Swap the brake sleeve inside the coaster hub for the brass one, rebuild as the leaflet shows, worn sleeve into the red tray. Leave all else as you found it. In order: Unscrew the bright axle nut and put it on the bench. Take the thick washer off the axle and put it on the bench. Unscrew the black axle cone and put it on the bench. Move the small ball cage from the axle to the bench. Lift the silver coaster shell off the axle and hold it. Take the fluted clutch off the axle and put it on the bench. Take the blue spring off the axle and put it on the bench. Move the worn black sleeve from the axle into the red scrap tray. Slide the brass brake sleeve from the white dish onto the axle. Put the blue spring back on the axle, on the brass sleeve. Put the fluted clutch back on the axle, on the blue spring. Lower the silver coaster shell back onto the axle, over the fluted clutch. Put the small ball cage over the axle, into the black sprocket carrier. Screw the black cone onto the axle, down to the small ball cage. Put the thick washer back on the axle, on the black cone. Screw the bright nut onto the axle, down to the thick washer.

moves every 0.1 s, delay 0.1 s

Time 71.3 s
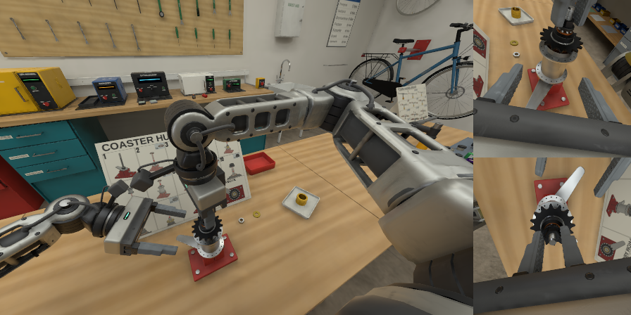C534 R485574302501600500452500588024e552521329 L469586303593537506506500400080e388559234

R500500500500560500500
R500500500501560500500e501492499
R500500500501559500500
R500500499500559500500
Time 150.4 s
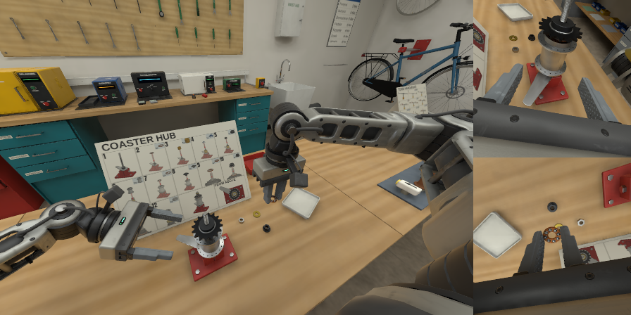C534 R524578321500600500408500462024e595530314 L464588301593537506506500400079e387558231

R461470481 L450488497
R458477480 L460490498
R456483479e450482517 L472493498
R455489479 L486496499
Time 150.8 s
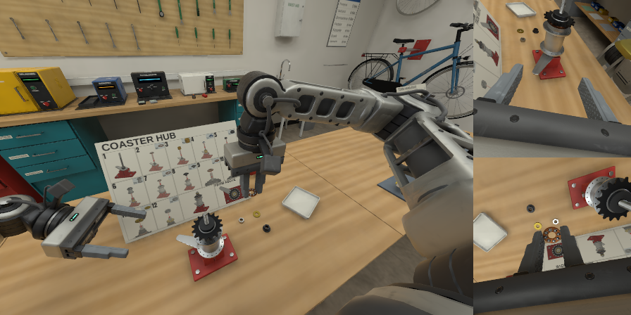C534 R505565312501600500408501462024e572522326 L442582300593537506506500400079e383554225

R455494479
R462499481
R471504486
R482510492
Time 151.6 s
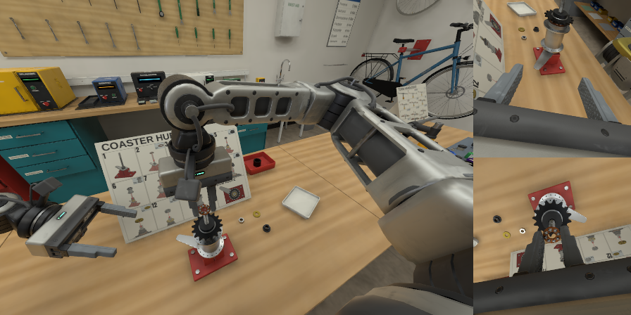C534 R484567302500600500407500462024e551520329 L440582300593537506506500400079e383554225

hold
R501502501
R501505501
R500507500
R500507500
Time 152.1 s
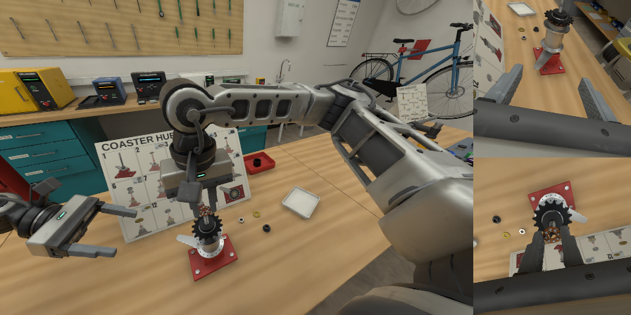C534 R485568302500600500408500462024e551521329 L440582300593537506506500400079e383554225

R500509500
R500512500
R500513500
R500512500
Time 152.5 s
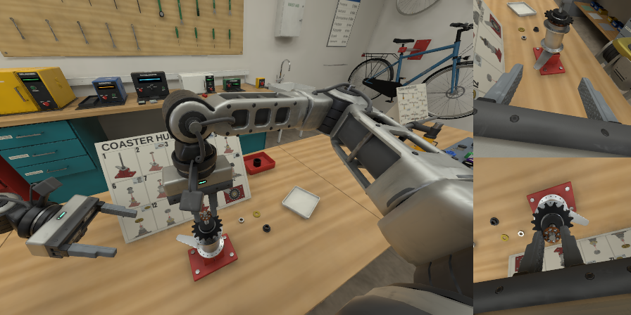C534 R485572302500600500408500462024e551523329 L440582300593537506506500400079e383554225

R500511500
R500509500
R500506500
R500502500
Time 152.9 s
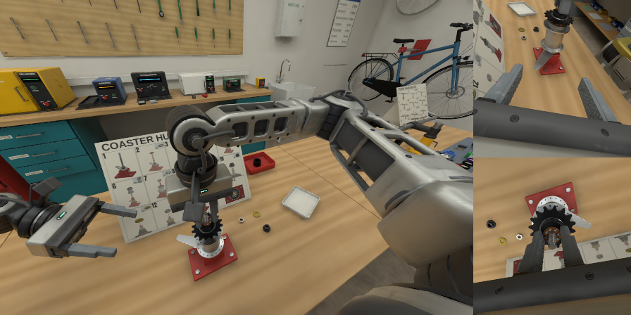C534 R485577302500600500408500462024e551526330 L440582300593537506506500400079e383554225

hold
hold
R500500500500500500510
R500500500500500500509
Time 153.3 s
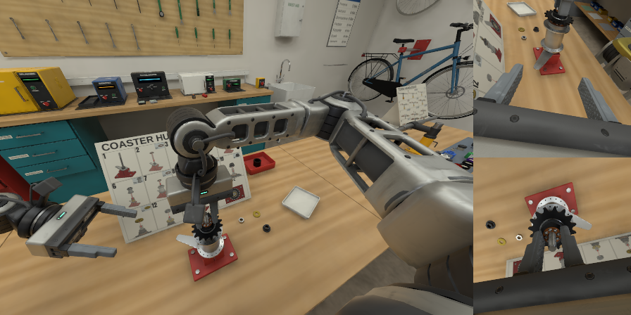C534 R485577302500600500408500462028e551526330 L440582300593537506506500400079e383554225

hold
hold
R500495500
R500485500
R501474500e500483498
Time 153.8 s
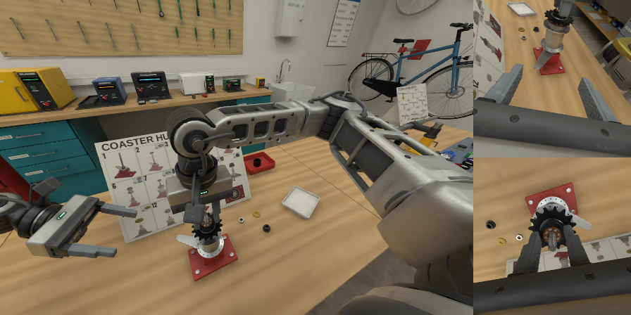C534 R485576302500600500407500462033e551526330 L440582300593537506506500400079e383554225

R502466501
R512468506500500500491
R527479513
R540492520
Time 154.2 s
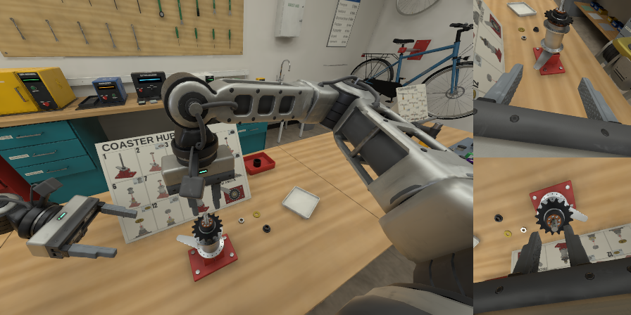C534 R487564303500600500408500462024e554519329 L440582300593537506506500400079e383554225

R547502523
R547513523
R544522521
R539531519
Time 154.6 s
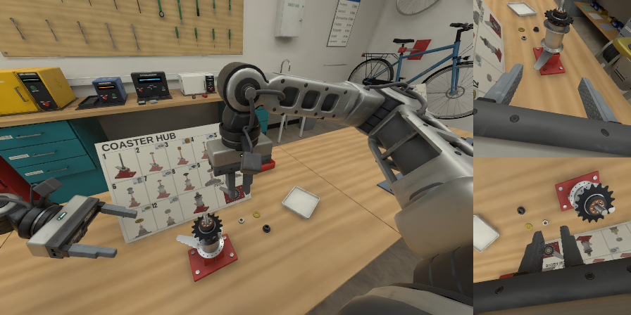C534 R505564312500600500408500462024e575523325 L440582300593537506506500400079e383554225

R534539516e537517481
R527546513e530516483
R521550510e522515485
R516551508
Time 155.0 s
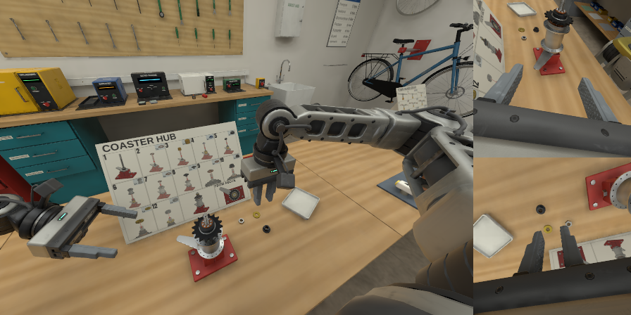C534 R520584320500600500408500462024e593533316 L440582300593537506506500400079e383554225

R512551506
R508545504
R504535502
R501522501
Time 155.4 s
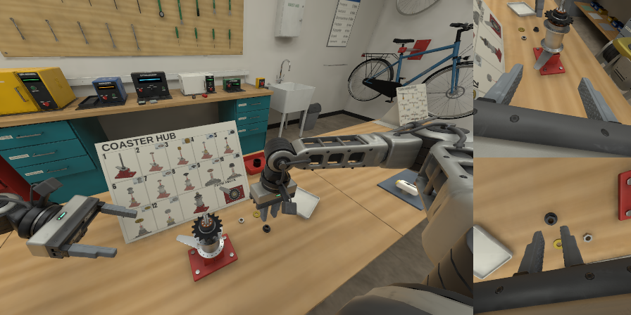C534 R525602322500600500408500462024e596537314 L440582300593537506506500400079e383554225

hold
hold
hold
hold
